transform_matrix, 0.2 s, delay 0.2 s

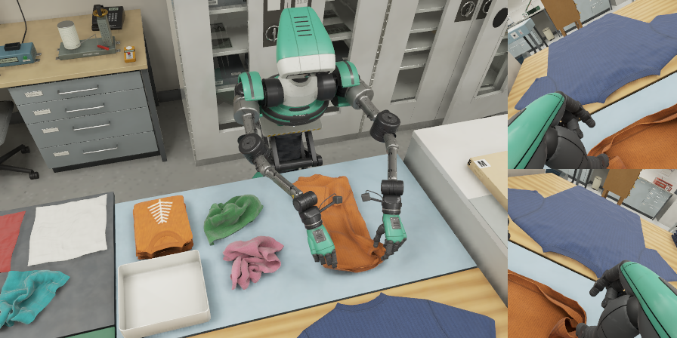R 802 -69 874, 8 26 -96, 100 3 9, 26, tips 15 19 124, 15 75 125, 6 43 74, -10 40 66, -21 39 59. L 805 106 871, 10 -24 -96, -99 -5 -9, 26, tips 15 -19 125, 15 -75 126, 6 -44 74, -10 -40 66, -22 -39 59. Base. Camera 1503 -459 2077, -69 13 -71, 19 98 -1
right matrix: -0.050 0.995 0.082 0.802 0.965 0.027 0.263 -0.069 0.259 0.093 -0.961 0.874; gripper: 0.026; thumb: 0.015 0.019 0.124; index: 0.015 0.075 0.125; middle: 0.006 0.043 0.074; ring: -0.010 0.040 0.066; little: -0.021 0.039 0.059
left matrix: 0.023 -0.995 0.099 0.805 -0.969 -0.046 -0.244 0.106 0.247 -0.090 -0.965 0.871; gripper: 0.026; thumb: 0.015 -0.019 0.125; index: 0.015 -0.075 0.126; middle: 0.006 -0.044 0.074; ring: -0.010 -0.040 0.066; little: -0.022 -0.039 0.059
base: 0.000 0.000 0.000

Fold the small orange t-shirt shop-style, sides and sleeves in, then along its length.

right matrix: -0.051 0.995 0.082 0.794 0.965 0.028 0.261 -0.082 0.257 0.092 -0.962 0.917; thumb: 0.015 0.018 0.124; ring: -0.010 0.041 0.065; little: -0.021 0.040 0.059
left matrix: 0.020 -0.995 0.096 0.800 -0.969 -0.043 -0.244 0.112 0.246 -0.088 -0.965 0.910; little: -0.022 -0.040 0.059
